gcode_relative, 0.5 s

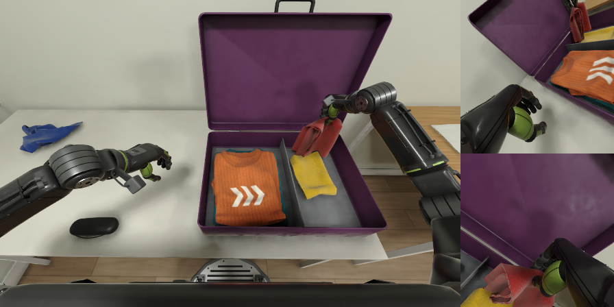R 615 -357 233, 14 -1 -99, 99 1 14, 3, tips 5 27 123, 21 44 123, 3 48 126, -13 49 123, -28 49 109. L 377 207 228, 8 -5 -100, -90 42 -10, 26, tips 15 -26 124, 21 -67 125, 4 -67 125, -12 -68 122, -27 -70 109. Base. Head 0 52. Camera 98 0 674, 62 0 -79, 0 -100 0

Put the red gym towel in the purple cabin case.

T1 G91 G1 X-37.3 Y-1.2 Z-29.0 A0.0 B0.0 C0.0 S0.0
